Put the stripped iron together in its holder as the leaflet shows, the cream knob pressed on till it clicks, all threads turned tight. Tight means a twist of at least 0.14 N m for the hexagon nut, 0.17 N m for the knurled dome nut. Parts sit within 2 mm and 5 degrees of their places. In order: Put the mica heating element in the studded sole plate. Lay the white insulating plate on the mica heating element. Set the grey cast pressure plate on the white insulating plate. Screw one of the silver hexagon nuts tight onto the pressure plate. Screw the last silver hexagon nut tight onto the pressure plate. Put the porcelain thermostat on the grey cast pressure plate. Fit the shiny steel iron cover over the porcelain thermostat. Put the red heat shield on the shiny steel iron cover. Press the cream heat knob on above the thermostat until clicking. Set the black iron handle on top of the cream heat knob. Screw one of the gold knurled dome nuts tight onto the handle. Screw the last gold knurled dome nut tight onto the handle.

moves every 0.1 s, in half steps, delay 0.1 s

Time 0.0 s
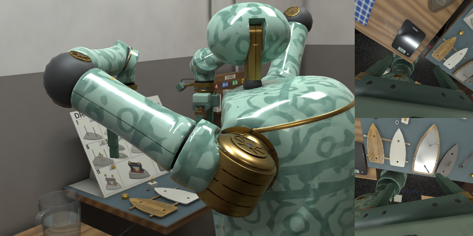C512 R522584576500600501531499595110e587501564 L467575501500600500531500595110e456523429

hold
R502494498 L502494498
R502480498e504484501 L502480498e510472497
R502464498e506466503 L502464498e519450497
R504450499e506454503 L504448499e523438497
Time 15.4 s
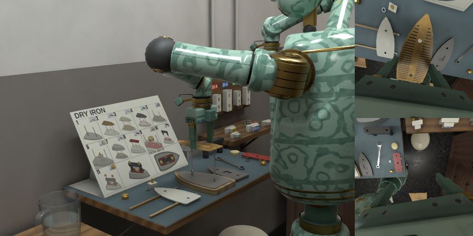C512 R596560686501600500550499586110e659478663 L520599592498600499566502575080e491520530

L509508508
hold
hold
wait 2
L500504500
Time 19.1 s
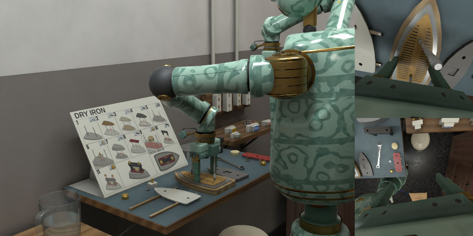C512 R596560685501600500550499586110e659478663 L521629594498600501565501576080e493539537

L500500500500500500513
hold
hold
L502500499
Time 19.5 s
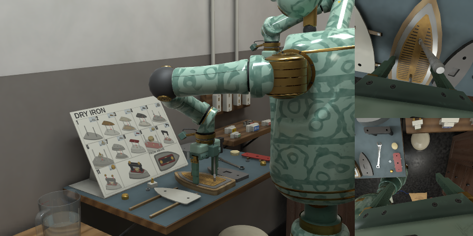C512 R596560685501600500550499586110e659478663 L521629594499600501565500576093e493539537

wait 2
L498484497
L491468492
L468468472
L446480451
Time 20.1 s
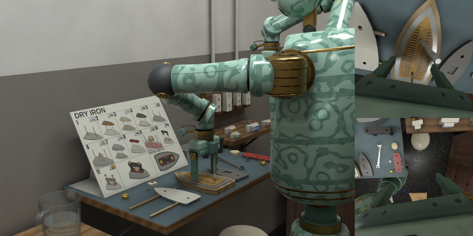C512 R596560686501600500550499586110e659478663 L520625592499600501565500576093e492537536

L434488434499500498500
L432490426
L439490422
L448494422
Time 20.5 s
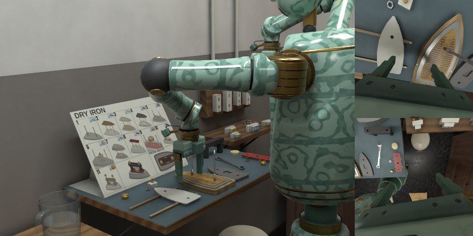C512 R596560685501600500550499586110e659478663 L506622579499600501565500576093e489532521

L461508433
L471524450499500498500
L484534472
L494532490
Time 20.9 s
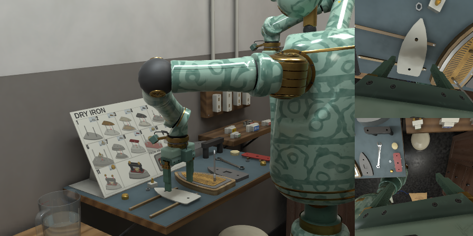C512 R596560685501600500550499586110e659478663 L499625566500600500565499576093e489531506

L502518499
hold
hold
hold
hold
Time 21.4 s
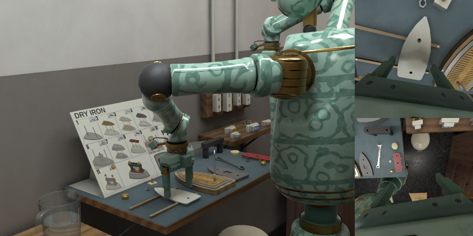C512 R596560685501600500550499586110e659478663 L499628565500600500565500576093e489534506

L502510499
L503518498
L502518496
L501512497
hold
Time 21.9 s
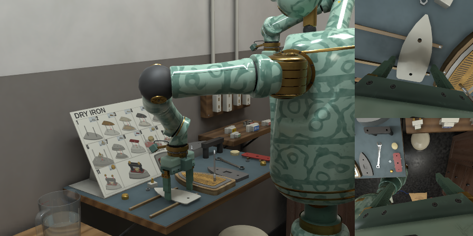C512 R596560685501600500550499586110e659478663 L499631565500600500565500576093e489536506

hold
L500500500501498502495
hold
L502500499500500500500
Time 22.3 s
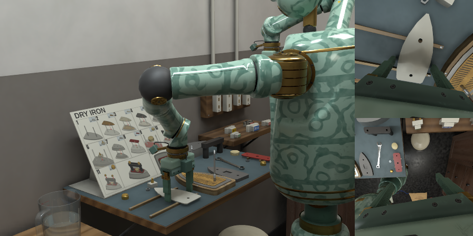C512 R596560685501600500550499586110e659478663 L499632565500600500565500576093e489536506

L502498499500500500495
L500498500500500500500
L500498500500500500495
hold
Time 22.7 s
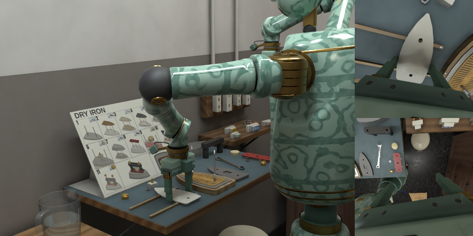C512 R596560685501600500550499586110e659478663 L499632565500600500565500576083e489536506

L502500499500500500495
hold
hold
L500500500
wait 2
L500480500
L502458503
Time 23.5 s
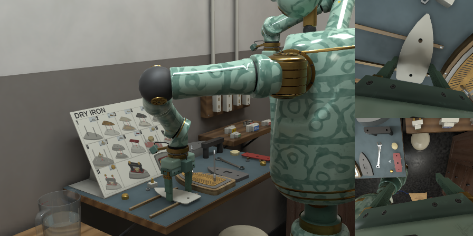C512 R596560685501600500550499586110e659478663 L499632565500600500565500576080e489536506

L505432513
L512416525
L516406535
L517406537
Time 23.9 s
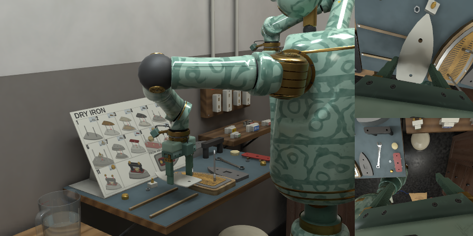C512 R596560685501600500550499586110e659478663 L500617569500600501565500576080e489529506

L516412535
L513424530
L510444522
L506462515
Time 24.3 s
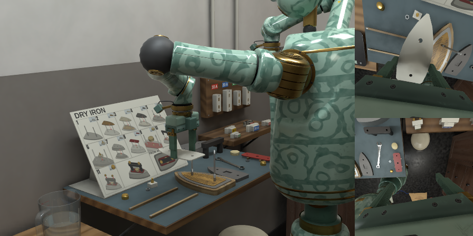C512 R596560685501600500550499586110e659478663 L503600576500600501565500576080e490518510

L503480510
hold
hold
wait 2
L516502512
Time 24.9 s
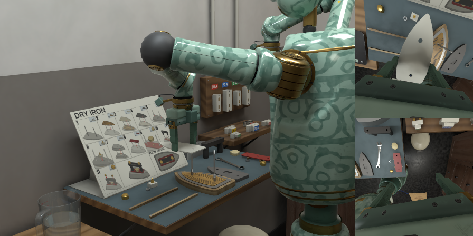C512 R596560685501600500550499586110e659478663 L504596577500600500565500576080e490516511

L532504528
L550508547
L562510559501500502500
L563510556
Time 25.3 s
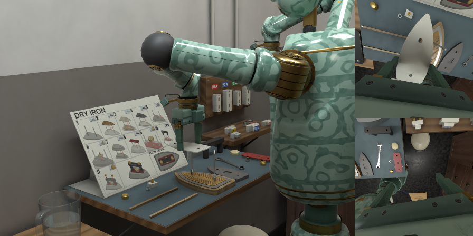C512 R596560685501600501550499586110e659478663 L510597583500600500565500576080e490516518

L553508548
L536510530
L519512517
L508508507
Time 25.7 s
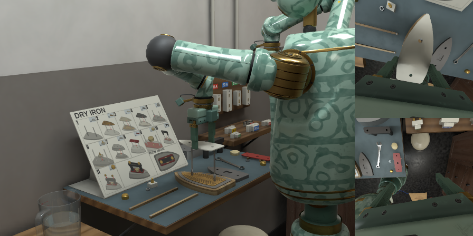C512 R596560686501600500550499586110e659478663 L521599593499600500565501576080e492518532

hold
hold
hold
hold
L500504500
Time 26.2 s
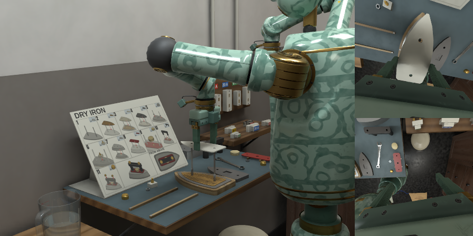C512 R596560685501600500550499586110e659478663 L522601594499600501565500576080e492519533

L500510500
L500516500
L500524500
L502540499
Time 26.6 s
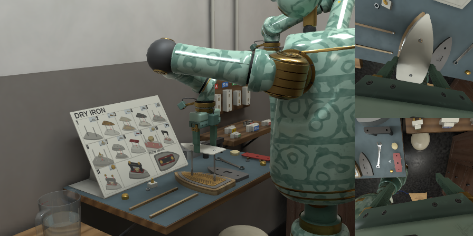C512 R596560685501600500550499586110e659478663 L521603594499600501565500576080e492521533

L502552499
L500558500
L500558500
L501548497
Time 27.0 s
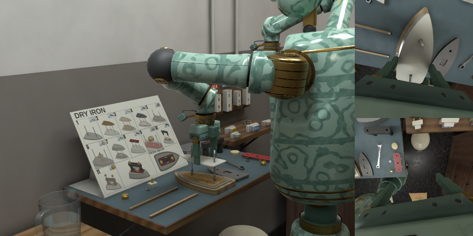C512 R596560685501600500550499586110e659478663 L521614594499600500565500576080e492527536

L501536497
L500520500
hold
hold
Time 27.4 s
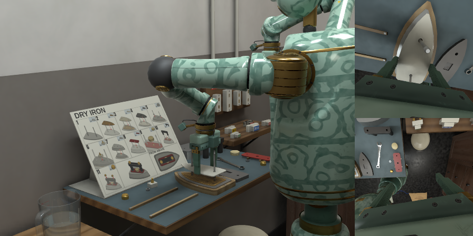C512 R596560685501600500550499586110e659478663 L521621594499600501565500576080e492532537

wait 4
L502504499
L501508497
L501512497
L500512500
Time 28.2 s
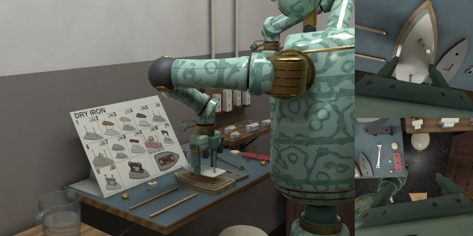C512 R596560685501600500550499586110e659478663 L522622593499600501565500576080e492533537

L500512500
L500510500
L500510500
L500510500
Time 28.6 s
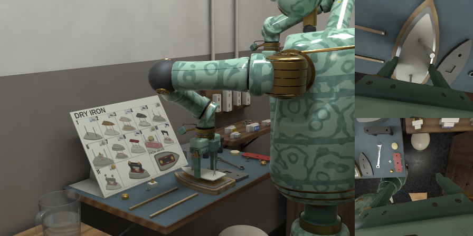C512 R596560686501600500550499586110e659478663 L521625593499600501565500576080e492535537

L502510499
L502512499
L502512499
L500510500
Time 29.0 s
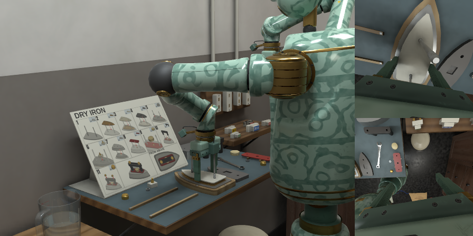C512 R596560685501600500550499586110e659478663 L522627593499600501565500576080e493536538

L500506500
hold
hold
L499500498500500500513
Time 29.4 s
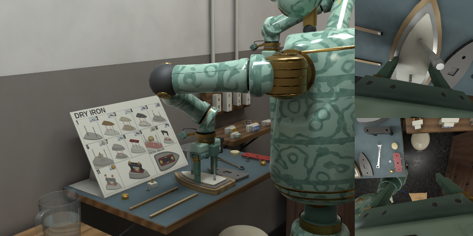C512 R596560685501600500550499586110e659478663 L522628594499600501565500576080e493537538

hold
hold
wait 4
R502502499498504501500
R504508500496508505500e517516509
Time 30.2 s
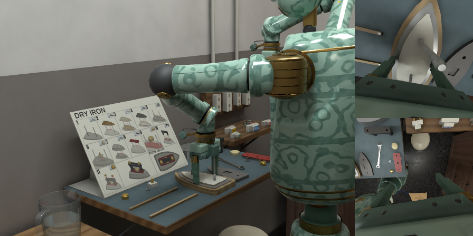C512 R596560685501600500550499586110e659478663 L521628593499600501565500576093e493537538

R507514500492514507500e530532515
R509520499489520509500e538546522
R506528494485524511500e540558525
R500534488482526513500e543570530
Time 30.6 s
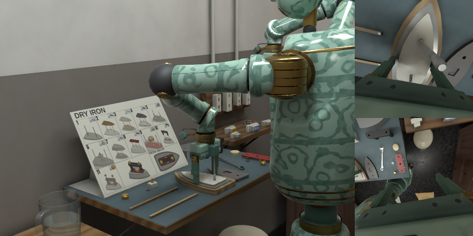C512 R597564685495600494560508580110e664484666 L521628593499600501565500576093e493537538

R492542482478526513500e540586537
R482548473475526512500e530598543
R470554464471524510500e515610547
R454554453469520506500e495614551 L500500500
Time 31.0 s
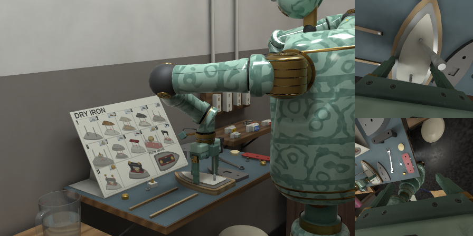C512 R595573681483596480572526564110e672501673 L522628593499600501565500576093e493537538

R439552438470516504500e476618554
R427546427471510503500e452616553
R419538417476502498500
R417528409480496493500e406588553
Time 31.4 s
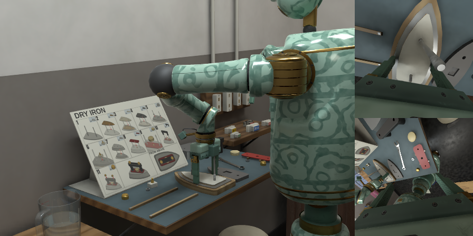C512 R581584668478590461577540549110e667525684 L522629593499600501565500576093e493537538

R419518404488494491500e388570542
R421508405498490489500e375546536
R432506407505488488500e366528525
R444500415514486487500e366502516
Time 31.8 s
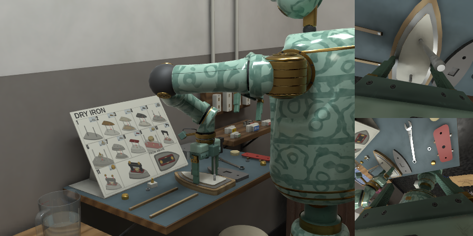C512 R564588648487588455577537551110e645541693 L521629593499600501565500576093e493537538

R454500425521486488500e370480506
R463498436526488489500e378468497
R468498449528492493500e388458486
R476498463530494496500e406450481
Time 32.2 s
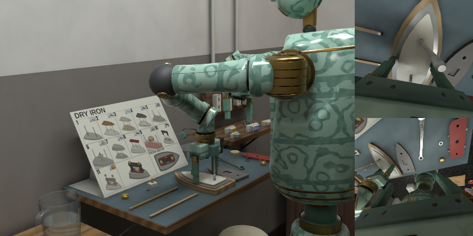C512 R555588634499595469575521563110e617538695 L521629593499600501565500576093e493537538

R481500476531494498500e420448477
R486498485530496499500e431450473
R488498491526498501500e447458477
R491498496520500502500e463466480
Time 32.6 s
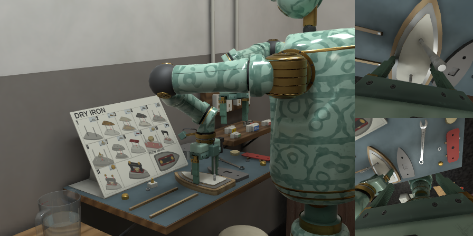C512 R551588629501600491573506568110e598528690 L521629593499600501565500576093e493537538

R495500499514500501500e472478484
R497498499509500499500
hold
hold
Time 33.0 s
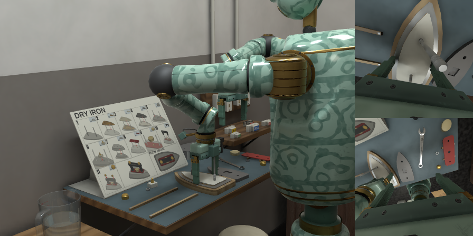C512 R549588629500600500573500568110e592523686 L521629593499600501565500576093e493538538

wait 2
L502496499
L502478499
L498458497500494500495
L493452488500472500500
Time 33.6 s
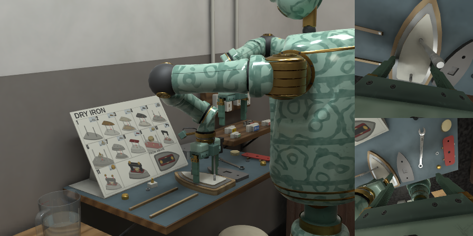C512 R549588629501600500573500569110e592522686 L521627593499600501565500576093e492536538

L486456476500446500495
L480468465500424500500
R501502497501498502496 L475478461500412500495
R496518493 L476484459499406498500
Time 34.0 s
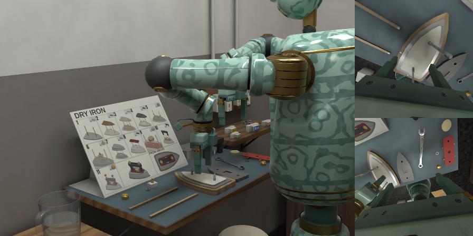C512 R549588629500600500573500569110e592522686 L519618589499600501535500594083e490532530

R490540487500500500491 L474484460500406500495
R482568478 L473484458500406500500
R477588472498500501492 L474484460500406500495
R475598468 L472486461497406499500
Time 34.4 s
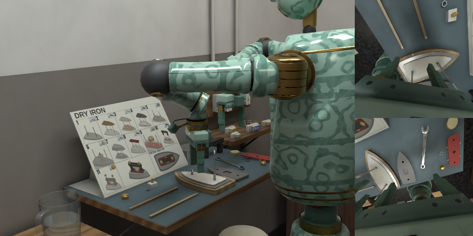C512 R547596626500600500572500569097e588528685 L513615581499600501468499595073e488534518

R475600468499500503493 L472484463497406499495
R477594469 L469484467500406500500
R479582473 L469484470501408502495
R488564484 L468486472500408500500
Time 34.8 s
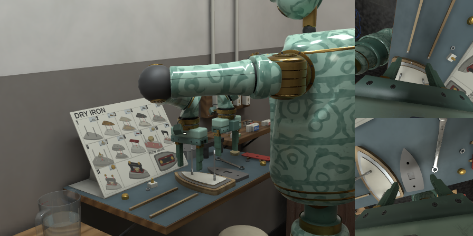C512 R542617620500600500572500569082e580542679 L507611573500600500415500553063e489536506

R494544494 L464486474500406500495
R499522498 L462486478498406501500
L460486479498406501495
R500500500500500500500 L459484482500406500500
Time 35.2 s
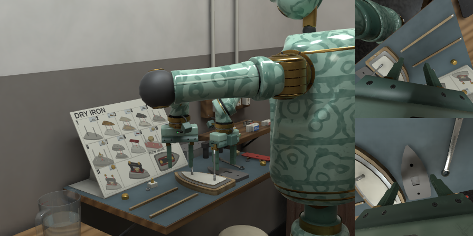C512 R540627618499600500572501569082e578549676 L500609567500600500401500488053e490538498

L457486486500406500495
L455486487498408501500
L453486490498408501495
L453486490500406500500
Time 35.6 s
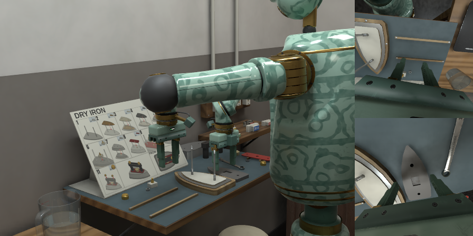C512 R540627618500600500572501569082e578549676 L490606564500600500430500428043e491539493

L453488490500406500497
R502500499 L453488490498406501500
L454486492498406501497
L452486493499406503500
